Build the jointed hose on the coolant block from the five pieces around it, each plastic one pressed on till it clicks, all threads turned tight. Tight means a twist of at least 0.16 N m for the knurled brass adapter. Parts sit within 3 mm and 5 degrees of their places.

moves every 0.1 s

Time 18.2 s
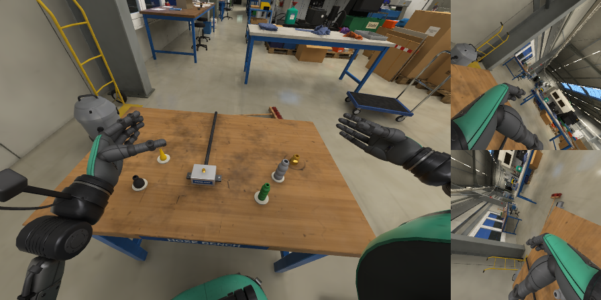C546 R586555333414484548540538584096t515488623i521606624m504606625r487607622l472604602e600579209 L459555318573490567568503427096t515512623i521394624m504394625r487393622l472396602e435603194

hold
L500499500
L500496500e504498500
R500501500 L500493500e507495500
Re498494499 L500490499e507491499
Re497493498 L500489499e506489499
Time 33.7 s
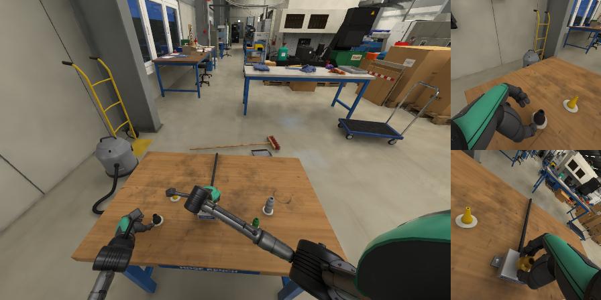C537 R482647344499600499534501594023t515526624i524563626m506565625r490541558l479540553e548602276 L424645326528577557589501455043t515482624i524424625m507424625r490460566l478461560e434607202

R500499500500554499500t501510498i498493498m500495499l500501498e448487508
R500499500499549499500t501509498i499494498m500496499r499501499e456481517
R500499500499540499500t501508498e468478521
R500499500500524500500m500496498
R500498499500510500500r500501500
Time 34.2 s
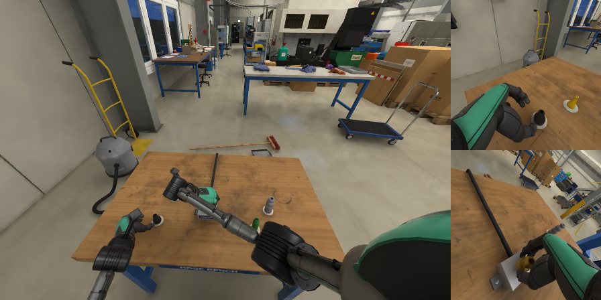C537 R482648344500600500589500546024t514525624i525563626m506565626r490542557l478541551e529594282 L424645326528577557589501455043t515482624i524424625m507424625r490460566l478461560e434607202

Rt503510498i498493498m500495498
Rt503512498i498492498m500494498
R499499500500499500500t501511498i498493498
R500499500500497500500t500503499i500497499m500498499e505500503
R500500499500494500500t499499500i501500500m500501500e510500505
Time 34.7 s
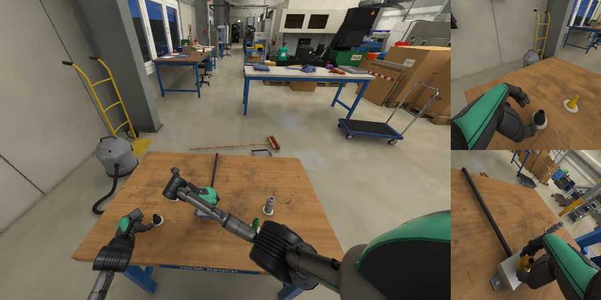C537 R482647344500600500589500545024t515526625i524564626m506565625r490543557l478541551e529594283 L424645327528577557589501455043t515482624i524424625m507424625r490460566l478461560e434607202

R500500499500488500500t499498500i500501500m500502500e517502506
R500501500500480500500t499498500i500502500m500502500
R500501500500466500500t500497500i500502500m500502500
R501500500500453501500t500496500i500504500m500504500
R501500500500447501500t500498500
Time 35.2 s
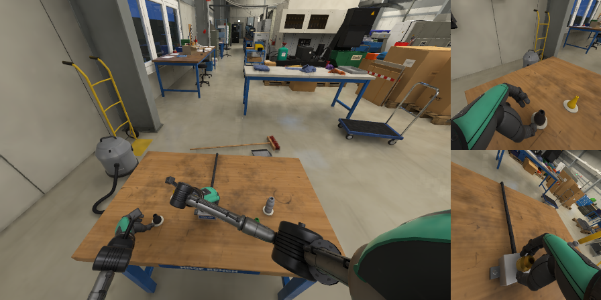C537 R482648344500600500559500581032t515522624i525568626m506569625r490543557l478541551e544597284 L425645327528577557589500455043t515482624i524424625m507424625r490460566l478461560e434607202

R501500499500446500500t500500499i499505499r500498503l501498502
R500500500500446500500t500501500i499503499r500497504l500498505
R500500500500446500500r500498507
R500499501500446501500e546478514
R501499501500446501500l501500502
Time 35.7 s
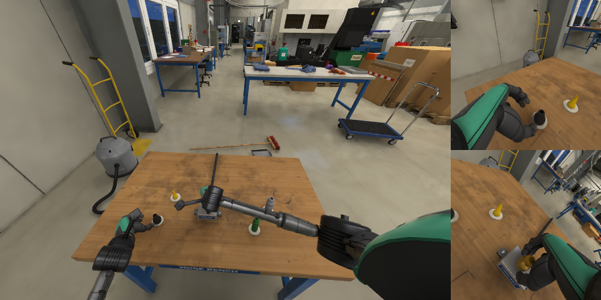C537 R482648343501600500477501597035t515522624i524572625m506571625r490540563l478539556e569592288 L424645327528577557589501455043t515482624i524424625m507424625r490460566l478461560e434607202

R501499501499447501500i500499500r500500502
R500499501499448501500r500500502l501500502
R500498502499451501500l500500502
R501498503500455501500
R501498503500457501500l500500501
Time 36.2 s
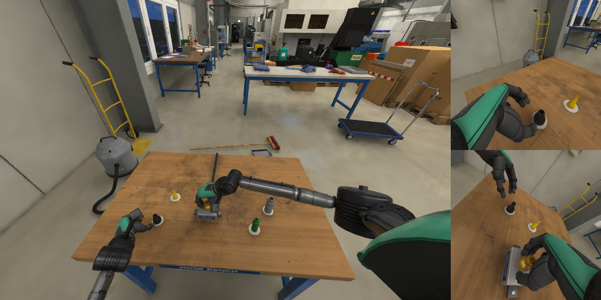C537 R483648343502600500406502534034t515522624i524571625m506571625r490540566l479539559e577579298 L424645327528577557589501455043t515482624i524424625m507424625r490460566l478461560e434607202

R500499503499456501500
R499498502499454501500
R498498501499451501500
R499498500500449501500
R499498500500452501500
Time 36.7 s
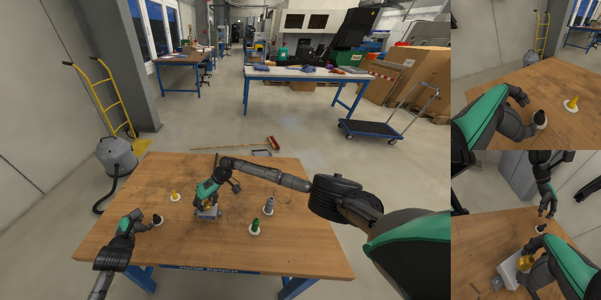C537 R483648343500600500412500453034t515522624i524571625m506571625r490540566l479539559e561576305 L424645327528577557589501455043t515482624i524424625m507424625r490460566l478461560e434607202

R499499500500459500500
R500499500500475499500
R500499500500490499500
hold
hold
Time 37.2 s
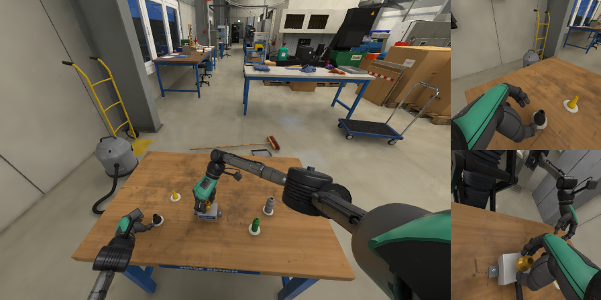C537 R482647343500600499436499423034t515522624i524571625m506571625r490540566l479539559e548574308 L424645327528577557589501455043t515482624i524424625m507424625r490460566l478461560e434607202

R501500500500503500500t500503500i500498500m500497500
R500500499500505500500t500505500i500496500m500495500
R500500499500507500500t500505500i500496500m500495500
R500500500500510500500t500502500i500496500m500496500
R500500500500523500500t500505499i500499500m500499499e528504497
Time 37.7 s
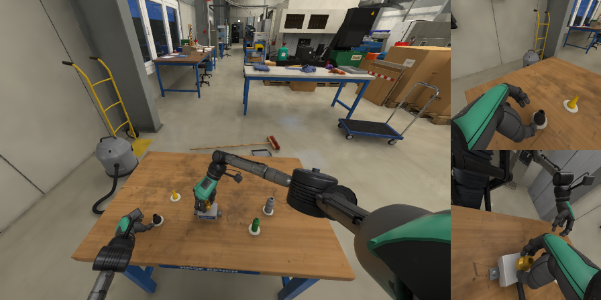C537 R482648343500600499431500428027t515525625i524567625m506567626r490540566l479539559e552575307 L424645327528577557589501455043t515482624i524424625m507424625r490460566l478461560e434607202

R500501500500537500500t502517495i499494498m500493497r500501498l500500498
R501501499500547500500t503529490i498488496m500488495r500500497
R501500499500551500500t505532487i498485495m499486494r500500497l501501497
R500500499500549500500t505532488i498484495m499485494r500500497
R500500499501545501500i497484495m499484494r500500497l501501498
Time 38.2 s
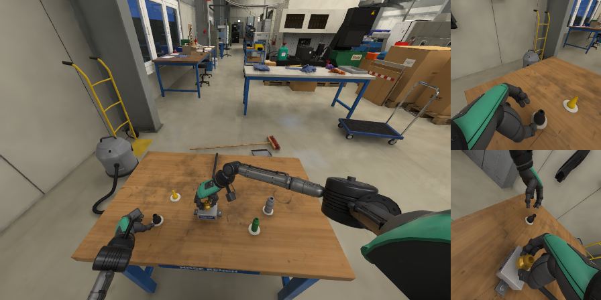C537 R483648343501600499400501499022t513529624i525566625m506565625r490540562l479540556e572577302 L424645327528577557589501455043t515482624i524424625m507424625r490460566l478461560e434607202

R499500499501543501500r500500497l500500498
R499500499500542500500t506529489i497486495m500486494r500500497l500500498
R499500499500543500500t506525491i498487496m501488495l500500498
R499500500500539500500t505521493i498489497m501490496r500501497l500501498
R499500500501530500500t504520493i499490497l500501498
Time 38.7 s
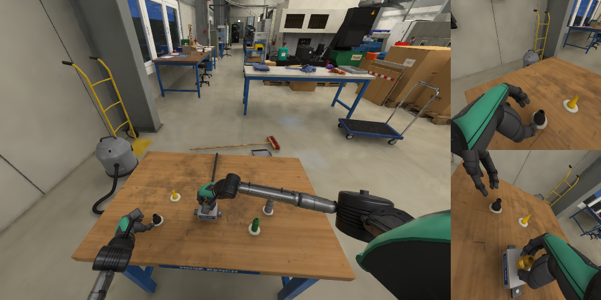C537 R483648343500600499425501567022t514528624i524566625m506565625r490540558l479540553e577582295 L424645326528577557589501455043t515482624i524424625m507424625r490460566l478461560e434607202

R499500500501522500500t504519494m500491496
R499500500500520500500t504518495i499491498m499492497r500501499l500501499
R499500500500519500500t504519495
R499500499500519499500t504520494i498490497m500491497r499501499
R499500500500527499500i498491497r499501499
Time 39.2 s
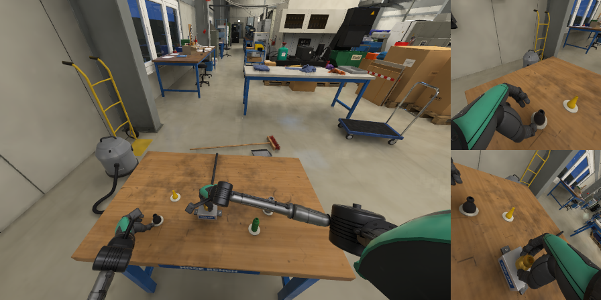C537 R483648343499600500451500587022t514528624i524565625m506565625r490542557l478542551e573588291 L424645327528577557589501455043t515482624i524424625m507424625r490460566l478461560e434607202

R499500500500541499500
R499500500500552499500
R499500500500557499500
R499500500500558499500e441509491
R499500500500558499500
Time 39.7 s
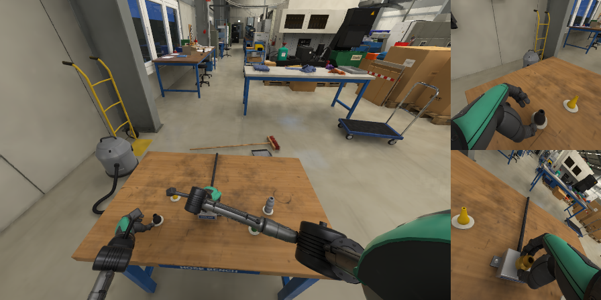C537 R483648344499600500538501592023t514528624i524565625m507565625r490542556l478542551e552597285 L424645327528577557589501455043t515482624i524424625m507424625r490460566l478461560e434607202

R499500500500554499500
R499500500499548499500t505521493i498490497r500501500
R499500500499534499500t505522493m499491496e465487505
R499500500500517499500
R500500500t505523493i498489497m499489496
